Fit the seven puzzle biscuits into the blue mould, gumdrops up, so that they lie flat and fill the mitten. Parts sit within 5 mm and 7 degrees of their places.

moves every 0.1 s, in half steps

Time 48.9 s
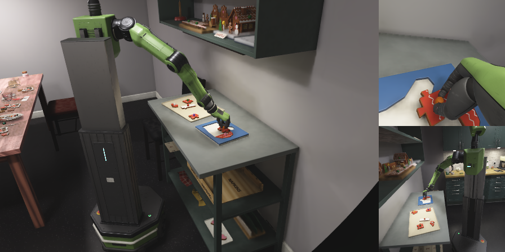C527 R546698633507597522595500468004t515534624i515561625m507544570r490540562e482591612

R499502502
R497506501
R498508499
R500510500
R501510503
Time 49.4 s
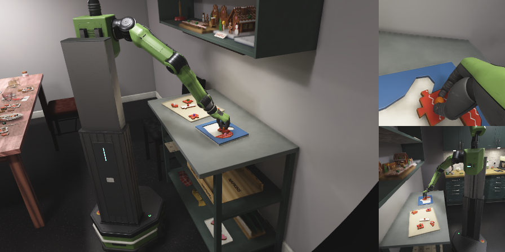C527 R546700633507597521595500468004t515534624i515561625m507544570r490540562e481593613

R500508500
hold
hold
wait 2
Rt501502500i500498500
R500498500t500501500i500499500
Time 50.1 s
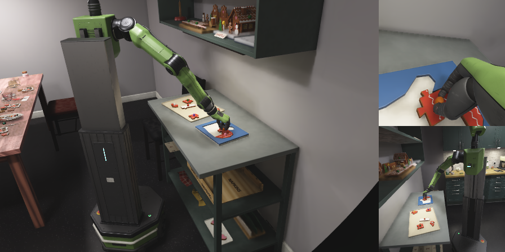C527 R546701633507597521595500468004t515534624i515562625m507544570r490540562e481595613

R500496500t500499500i500501500
R499494502t500498500i500502500
R498480503500502500500t500496500i500504500
R494464508499506497500t500495500i500505500
R481460524500516490500t500494500m500500502r500500502
